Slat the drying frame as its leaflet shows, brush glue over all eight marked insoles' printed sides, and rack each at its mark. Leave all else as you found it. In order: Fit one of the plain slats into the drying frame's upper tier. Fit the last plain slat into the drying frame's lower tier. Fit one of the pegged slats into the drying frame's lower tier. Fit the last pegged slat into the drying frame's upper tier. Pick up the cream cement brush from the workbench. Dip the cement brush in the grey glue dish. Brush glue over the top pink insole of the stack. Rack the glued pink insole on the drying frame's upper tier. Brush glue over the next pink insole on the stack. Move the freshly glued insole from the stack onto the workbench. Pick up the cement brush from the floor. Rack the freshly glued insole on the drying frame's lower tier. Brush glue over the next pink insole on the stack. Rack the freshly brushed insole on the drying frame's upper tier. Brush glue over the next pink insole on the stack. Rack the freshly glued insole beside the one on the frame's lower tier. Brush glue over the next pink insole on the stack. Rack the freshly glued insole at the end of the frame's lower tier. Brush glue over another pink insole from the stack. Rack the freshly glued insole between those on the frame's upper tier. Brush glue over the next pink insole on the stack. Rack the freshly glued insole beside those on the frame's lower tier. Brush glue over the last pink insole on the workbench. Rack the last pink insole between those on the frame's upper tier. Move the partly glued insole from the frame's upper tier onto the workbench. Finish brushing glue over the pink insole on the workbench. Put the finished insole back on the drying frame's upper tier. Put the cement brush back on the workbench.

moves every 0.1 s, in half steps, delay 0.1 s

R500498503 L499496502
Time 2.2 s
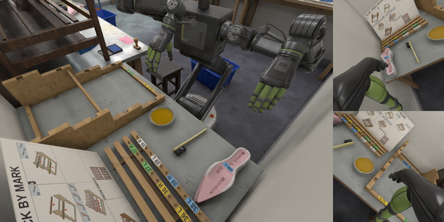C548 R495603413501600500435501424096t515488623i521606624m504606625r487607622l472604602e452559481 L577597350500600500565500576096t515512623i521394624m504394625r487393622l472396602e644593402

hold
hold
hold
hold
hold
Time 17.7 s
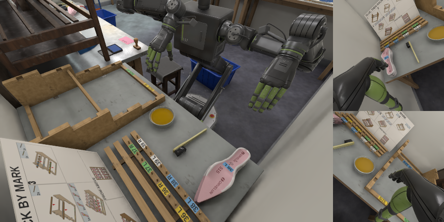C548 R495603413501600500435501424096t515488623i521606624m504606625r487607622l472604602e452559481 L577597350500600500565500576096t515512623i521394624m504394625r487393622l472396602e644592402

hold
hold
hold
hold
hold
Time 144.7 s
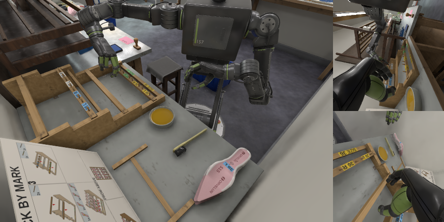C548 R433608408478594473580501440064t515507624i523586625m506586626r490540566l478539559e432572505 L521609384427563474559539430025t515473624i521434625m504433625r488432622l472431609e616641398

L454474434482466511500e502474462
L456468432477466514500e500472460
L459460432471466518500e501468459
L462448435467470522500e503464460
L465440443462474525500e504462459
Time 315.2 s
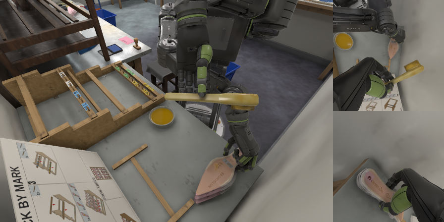C548 R553633311469593479563503423042t517516625i520572625m504572625r490540567l479539560e502579395 L516555312495534406478408468004t513462623i521445627m505442625r488442620l472435610e574539377

R497474503
R481458507500498500500
R461452514500494500500
R435462520500490500500
R412480524499486502500e402490521
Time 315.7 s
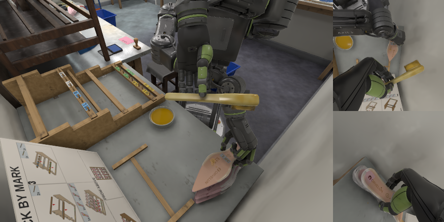C548 R545624313470593477567504426042t517516625i520572625m504572625r490540567l479539560e491575396 L516555312495534406478408468004t513462623i521445627m505442625r488442620l472435610e574539377

R401490525497484500500
R400492527497484500500
R403492529500484500500 L503500508503504503500
R404492528499482502500 L507502514508508507500
R403492526499482502500e425504546 L509506524515514510500
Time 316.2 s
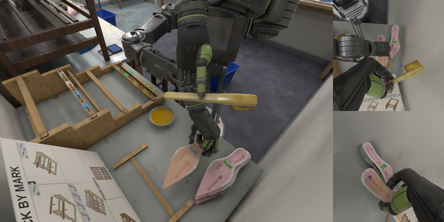C548 R518622320474592471578502437042t517516625i520572625m504572625r490540567l479539560e465576406 L516556313492536407479408466004t513462623i521445627m505442625r488442620l472435610e577539375

R404494528499482502500e432502547 L511510530519518514500
R403494526497480500500 L512510535522522517500
R404496525499478502500 L514512536522524517500
R407494525499478502500 L514510536522522517500
R412496524499480502500 L512514535525522517500
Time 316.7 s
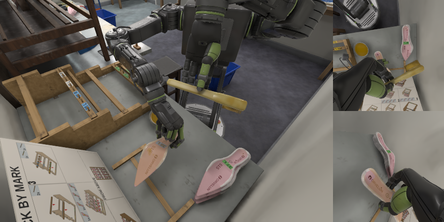C548 R492621326480591465589501454042t517516625i520572625m504572625r490540567l479539560e448578420 L518560322468550420484414452004t513462623i521445627m505442625r488442620l472435610e592543368

R435496517499484502500 L512514535525524517500
R458496511499490502500 L512514535524524518500
R483498507 L514514533524524518500
L514516533524524518500
R502496501 L511516533524524518500
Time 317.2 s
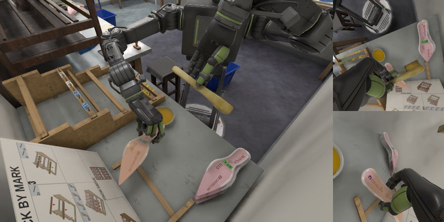C548 R482621329483591462592501461042t517516625i520572625m504572625r490540567l479539560e444580424 L519566332443559443485424437004t513462623i521445627m505442625r488442620l472435610e603551363

Re501494498 L508518533521526518500
L506520532518528519500
L505522534518528519500
L501524533515528519500
L498528533511530520500
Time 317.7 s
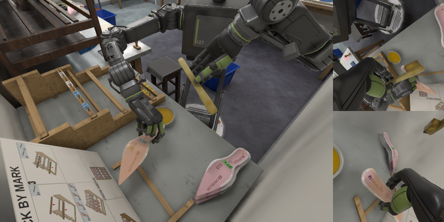C548 R481621329483591463592502461042t517516625i520572625m504572625r490540567l479539560e444580424 L519572342421555471480433428004t513462623i521445627m505442625r488442620l472435610e611563360

L495528530508530521500
L493530529506530521500
L489532528502530523500
L485534527497530524500
L483534525493530523500
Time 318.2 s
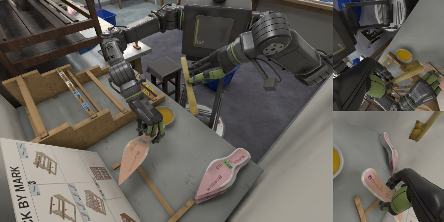C548 R482621329483591463592502461042t517516625i520572625m504572625r490540567l479539560e444580424 L515580351407537498474431433004t514462623i521445627m505442625r488442620l472435610e614578360

L483534522492530522500
L479534521489528522500
L477534520487526524500
L477534520487528524500
L477536520487528524500
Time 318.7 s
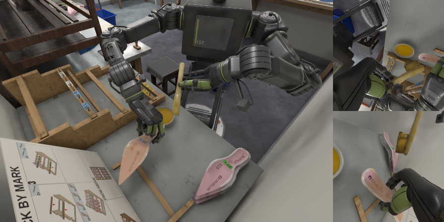C548 R482621329482591463592502461042t517516625i520572625m504572625r490540567l479539560e444580424 L509590357404518521473419448004t514462623i521445627m505442625r488442620l472435610e612589361

L477540517489526522500
L477544512489524522500
L479544497492516515500
L485542487496506505500
L492526491499502502500
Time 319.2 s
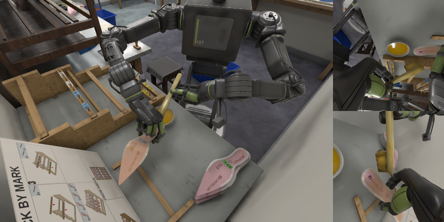C548 R481621329483591463592502461042t517516625i520572625m504572625r490540567l479539560e444579424 L503601358408506538477411460004t514462623i521445627m505442625r488442620l472435610e607598364

R503498503
hold
hold
hold
hold
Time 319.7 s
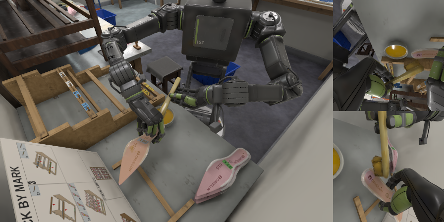C548 R482621329482591463592502461042t517516625i520572625m504572625r490540567l479539560e444580424 L503603358408506538478411460004t514462623i521445627m505442625r488442620l472435610e606599364

L503498500
R504498501
L504496501
hold
R502496501
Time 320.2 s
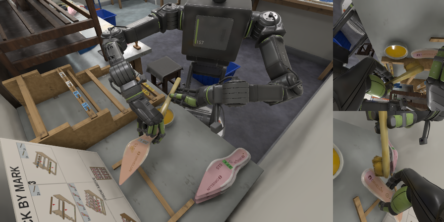C548 R482621329483591463592502461042t517516625i520572625m504572625r490540567l479539560e444580424 L503602358408506538478411460004t514462623i521445627m505442625r488442620l472435610e607599364

L502498501
hold
hold
hold
hold
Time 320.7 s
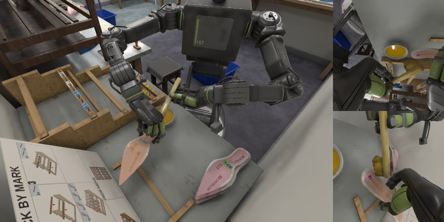C548 R482621329483591463592502461042t517516625i520572625m504572625r490540567l479539560e444580424 L503603358408506538478411460004t514462623i521445627m505442625r488442620l472435610e606599364

hold
hold
hold
hold
hold
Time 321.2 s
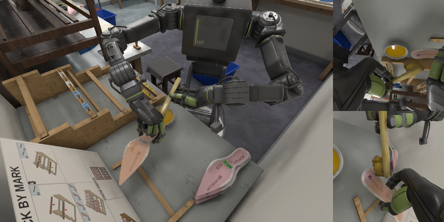C548 R482621329483591463592502461042t517516625i520572625m504572625r490540567l479539560e444580424 L503603358408506538478411460004t514462623i521445627m505442625r488442620l472435610e606599364

hold
hold
hold
hold
hold
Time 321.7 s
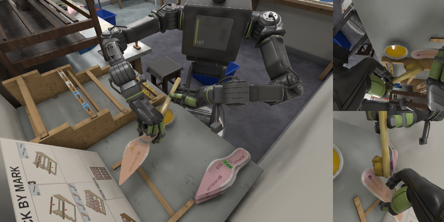C548 R482621329483591463592502461042t517516625i520572625m504572625r490540567l479539560e444580424 L503603358408506538478411460004t514462623i521445627m505442625r488442620l472435610e606599364

hold
hold
hold
hold
hold
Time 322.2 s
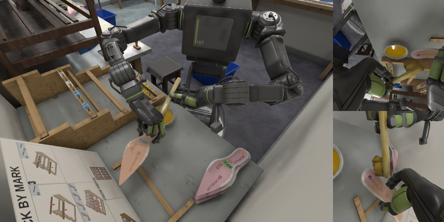C548 R482621329483591463592502461042t517516625i520572625m504572625r490540567l479539560e444580424 L503603358408506538478411460004t514462623i521445627m505442625r488442620l472435610e606599364

hold
hold
hold
hold
hold
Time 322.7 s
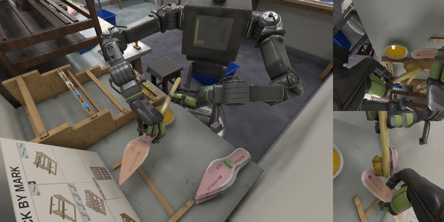C548 R482621329483591463592502461042t517516625i520572625m504572625r490540567l479539560e444580424 L503603358408506538478411460004t514462623i521445627m505442625r488442620l472435610e606599364

hold
L500508503500506497500
L499516502498510496500
L499518502498512496500
L499518504500510494500
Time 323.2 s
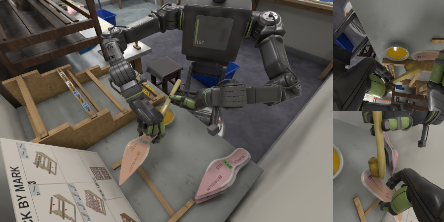C548 R482621329483591463592502461042t517516625i520572625m504572625r490540567l479539560e444580424 L503606358410509543473412462004t514462623i521445627m505442625r488442620l472435610e604598364

L503524508
L506528511
L503518500
L495504488
L490498481
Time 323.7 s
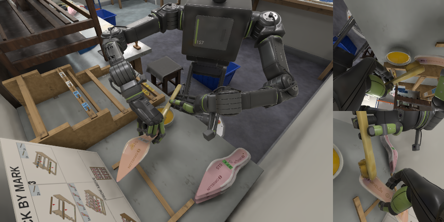C548 R482621329482591462592502461041t518516625i520572625m504572625r490540567l479539560e444580424 L503611358411510545471412462004t513462623i521445627m505442625r488441621l472435610e602600364

L490498484
L495498490
R503496503500498500500
hold
hold
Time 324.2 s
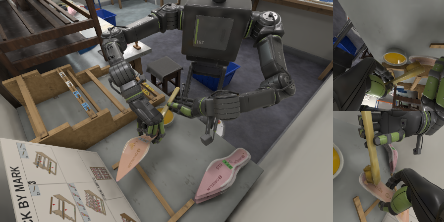C548 R482621329483591462592502462041t518516625i520572625m504572625r490540567l479539560e444580424 L501611355411510545470412462004t513462623i521445627m505442625r488441621l472435610e600598364

hold
hold
hold
hold
hold
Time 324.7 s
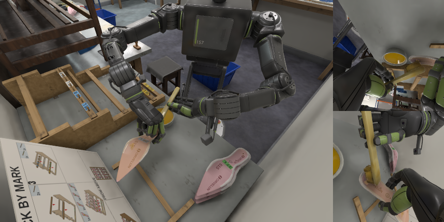C548 R482621329483591462592502462041t518516625i520572625m504572625r490540567l479539560e444580424 L501611355411510545471412462004t513462623i521445627m505442625r488441621l472435610e600598364

L505498504
L508498512
L511498520
L516498524
L514498520
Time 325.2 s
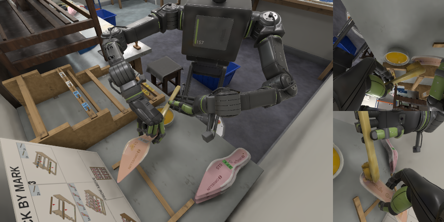C548 R482621329483591462592502462041t518516625i520572625m504572625r490540567l479539560e444580424 L503611358411510545471412462004t513462623i521445626m505442625r487441621l472435610e603600364

L503498505
L493498486
L487498478
L487498481
L500498497
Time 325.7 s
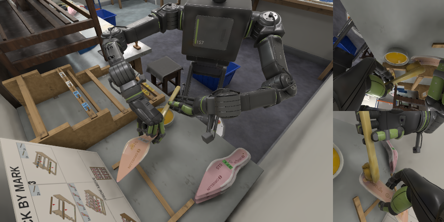C548 R482621329483591462592502462041t518516625i520572625m504572625r490540567l479539560e444580424 L501611356411510545471412462004t513462623i521445626m505442625r487441621l472435610e600598364

L511498518
L517498526
L514498523
L503498505
L493498486
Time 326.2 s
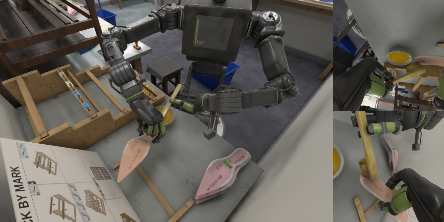C548 R482621329483591462592502462041t518516625i520572625m504572625r490540567l479539560e444580424 L503611359411510545471412462004t513462623i521445626m505442625r487441621l472435610e604600365

L488498477
L489498480
L500498500
L511496518
L517498526
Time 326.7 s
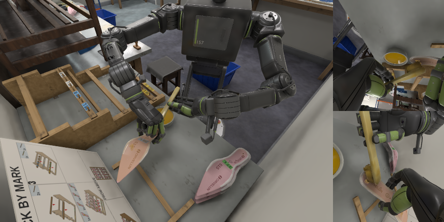C548 R482621329483591462592502462041t518516625i520572625m504572625r490540567l479539560e444580424 L502611357411510545471412462004t513462623i521445626m505442625r487441621l472435610e602599364

L514496523
L499482513
L487472502
L485482502
L489500506
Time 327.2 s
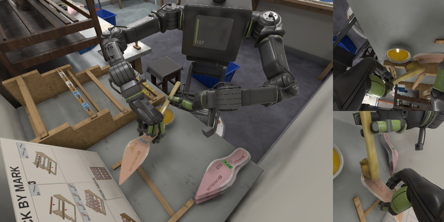C548 R482621329483591462592502462042t518516625i520572625m504572625r490540567l479539560e444580424 L501608360411510545470412462004t513462623i521445627m505442625r488442621l472435610e602598364

L499514510
L506520511
L503514497
L495504485
L487498478
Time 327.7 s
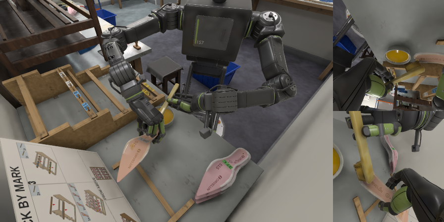C548 R482621329483591462592502462041t518516625i520572625m504572625r490540567l479539560e444580424 L500611359411510545471412462004t513462623i521445627m505442625r488441621l472435610e601600365

L487498481
L498498499
L512496516
R503496503 L517498526
L514498523
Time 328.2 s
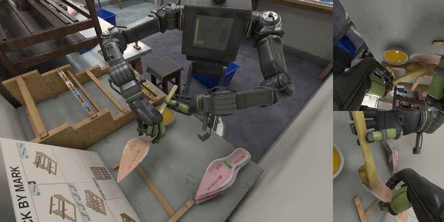C548 R482621329483591462592502462041t518516625i520572625m504572625r490540567l479539560e444580424 L500611360411510545471412462004t513462623i521445626m505442625r487441621l472435610e601600365

L503498505
L493498486
L487498478
L490494478
L498476487
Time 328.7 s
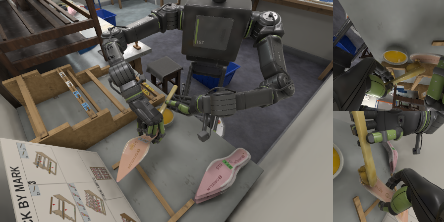C548 R482621329483591462592502462041t518516625i520572625m504572625r490540567l479539560e444580424 L499611357411510545470412462004t513462623i521445626m505442625r488441621l472435610e598598364

L510458498
L528454514
L543458521
L532474515
hold
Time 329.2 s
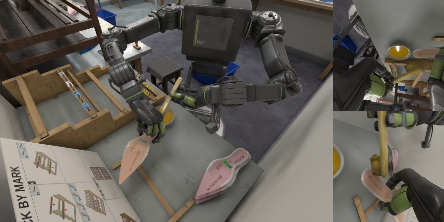C548 R482621329483591462592502462042t518516625i520572625m504572625r490540567l479539560e444580424 L505602359411510545471412462004t513462623i521445627m505442625r488442621l472435610e604596363

L500498503500502500500
hold
hold
hold
hold
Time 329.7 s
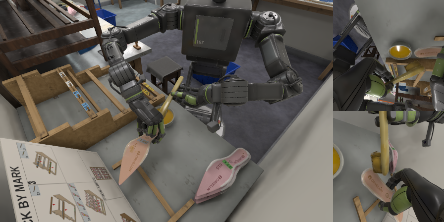C548 R482621329483591462592502462042t518516625i520572625m504572625r490540567l479539560e444580424 L505602359412510545470412462004t513462623i521445627m505442625r488442621l472435610e604595363

hold
hold
hold
L500510521497498497500
R499494502500502500500 L497522546492494493500
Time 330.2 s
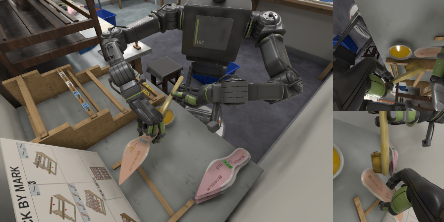C548 R482621329483591462592502462042t518516625i520572625m504572625r490540567l479539560e444580424 L504603361411511545470412463004t513462623i521445627m505442625r488442621l472435610e605596363

R487474499500504500500 L496536568489490491500
R473452498502510501500 L493548584485488490500
R457444507506520502500 L493556587486488488500
R445444518510530504500 L494558580488490489500
R442448524512534505500e488456516 L496562553492494493500
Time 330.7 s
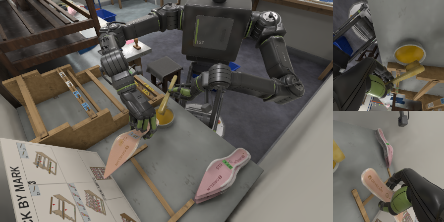C548 R472611330476592469586505449042t518516625i520572625m504572625r490540567l479539560e442573426 L502617380409524533465411470004t513462623i521445627m505442625r488442621l472435610e609602365

R442450527510534504500e488458516 L499566526495498496500
R442452527510534504500e490466518 L501558508
R437452527512534505500e494464516 L503546503
R428454530509530505500 L504526501
R416460535505524504500 L503502500
